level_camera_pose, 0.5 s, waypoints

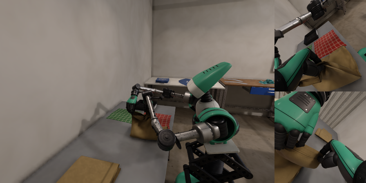R -37 481 1015, -3 99 -14, -31 -14 -94, 0, tips 14 45 121, 16 59 126, 4 58 125, -12 52 122, -28 54 109. L 96 479 988, -1 100 0, -18 0 -98, 0, tips 16 -42 123, 16 -58 126, 4 -55 125, -13 -49 122, -28 -51 109. Base. Camera 681, 0 29 96, 100 1 0
R491620504497599486469486406000t500500500i500500500m500500500r500500500l500500500 L524620497499600500482500402000t500500500i500500500m500500500r500500500l500500500 B500500500

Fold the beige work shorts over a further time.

R487620496496599486470486406000t505523488i503479492m501492496 L521620489500600500482500402000t504472486i503523490m501509496l500499500 B493469500
